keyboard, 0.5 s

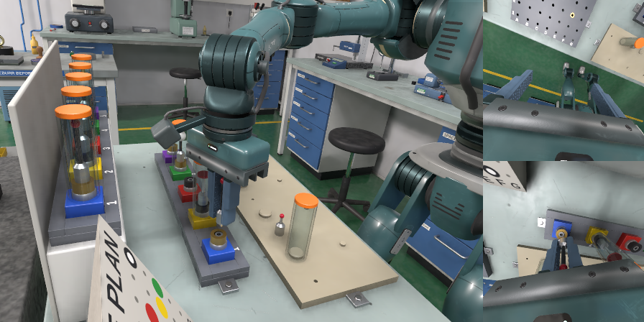R -5 272 409, 1 100 0, -72 0 69, 15. L 337 54 262, 0 100 0, -51 0 86, 110. Base. Camera 1213, 4 42 91, 100 -8 0

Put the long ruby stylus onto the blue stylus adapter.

R> a2 r1 s5 q4 x4
